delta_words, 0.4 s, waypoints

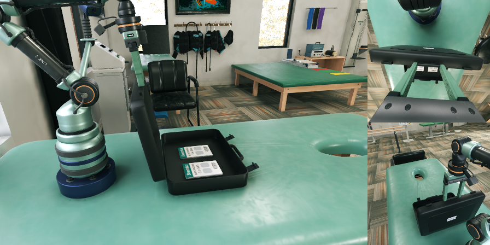R -133 137 676, 11 99 4, -16 -2 99, 60. Camera 451, -1 38 92, 100 2 0

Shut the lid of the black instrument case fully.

R right 58 up 3 away 10 tipaway 0 close 8
